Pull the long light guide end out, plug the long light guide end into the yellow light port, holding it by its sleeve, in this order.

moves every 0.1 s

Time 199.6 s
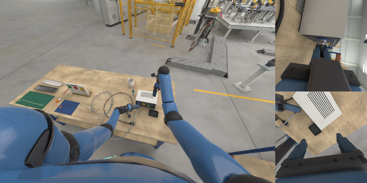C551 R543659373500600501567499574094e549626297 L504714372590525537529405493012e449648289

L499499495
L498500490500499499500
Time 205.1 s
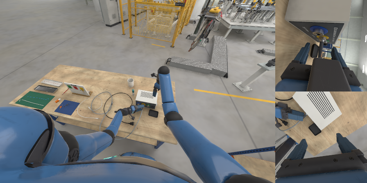C551 R543659373499600501567500574094e549626297 L511713366589524537529404494070e452652280

L471487483
L470485480
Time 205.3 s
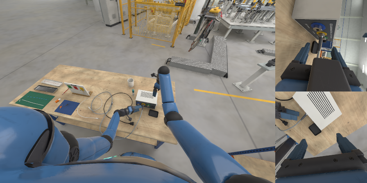C551 R543659373499600501567500574094e549626297 L504710362589524538529404494070e449654273

L473484480
L479486483
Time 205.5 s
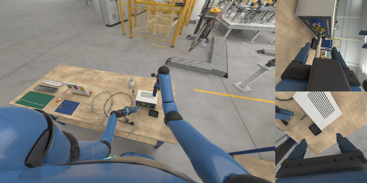C551 R544659374499600501567500574094e549626297 L500707359589525538529404494070e448655266

L486490489
L492494493
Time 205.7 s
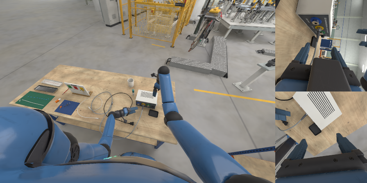C551 R543659374499600501567499574094e549626297 L496704356589524538529404494070e448656262

L497497497
hold
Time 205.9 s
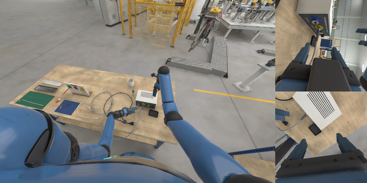C551 R543659373499600501567500574094e549626297 L495704355589524538529404494070e448656261

hold
hold
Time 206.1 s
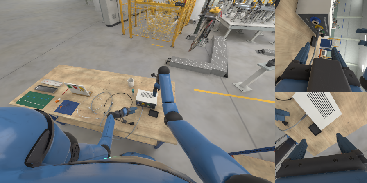C551 R543659373500600501567499574094e549626297 L495704355589524538529404494070e448656261

hold
hold
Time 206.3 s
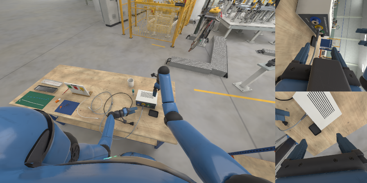C551 R543659374500600501567499574094e549626297 L495704355590524538528404494070e448656261

hold
hold
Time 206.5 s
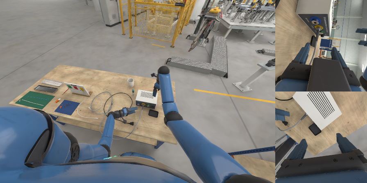C551 R543659374500600501567499574094e549626297 L495704355590524538528404494070e448656261

done
